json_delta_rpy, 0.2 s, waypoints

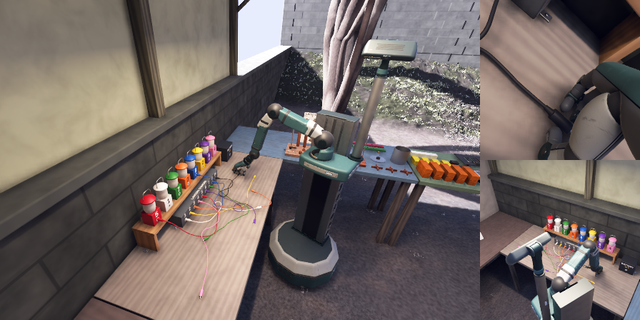R 220 -528 755, 0 0 -100, 27 -96 0, 13, tips 17 27 106, 18 67 107, 6 43 74. Base. Camera 1326 435 1752, -65 -56 -51, -66 75 2

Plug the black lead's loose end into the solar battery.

{"arm": {"position": {"x": -0.1, "y": 0.4, "z": -1.4}, "rotation": {"roll": 0.2, "pitch": 0.0, "yaw": 0.0}, "grip": 0.07, "thumb": {"thumb_x": 0.5, "thumb_y": 4.9, "thumb_z": 0.0}, "index": {"index_x": 0.0, "index_y": -4.0, "index_z": 1.0}, "middle": {"middle_x": 0.0, "middle_y": 0.3, "middle_z": -0.3}}, "base": {"forward": 0.2, "left": 0.0, "turn_left": 0.0}}
